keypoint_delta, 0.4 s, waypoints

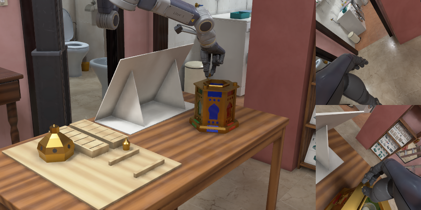R 191 367 1430, 1 100 0, 48 0 88, 5, tips 15 37 124, 24 56 125, 5 59 125, -10 43 56, -22 42 51. L -97 198 2168, 0 100 0, -48 0 -88, 96, tips 15 12 123, 21 -106 124, 4 -106 125, -13 -107 122, -28 -104 102. Base. Camera 553, 0 33 94, 100 -1 0

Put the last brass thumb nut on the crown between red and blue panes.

R499505499503500504498500495t501518494i498493497m501489495r501499500l500500500 L501500500499500500499501500 B500500500
